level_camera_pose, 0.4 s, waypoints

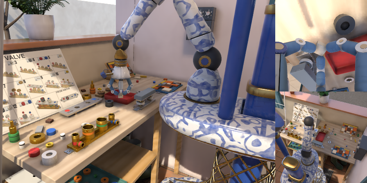R -73 349 951, 0 100 0, -10 0 99, 23, tips 0 -19 132, 17 9 132, -17 9 132. Base. Camera 1193, 1 32 95, 100 -3 0
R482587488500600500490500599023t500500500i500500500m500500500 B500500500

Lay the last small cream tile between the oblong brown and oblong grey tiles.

R502587518501600500510500600008t500502499i495498498m505498498
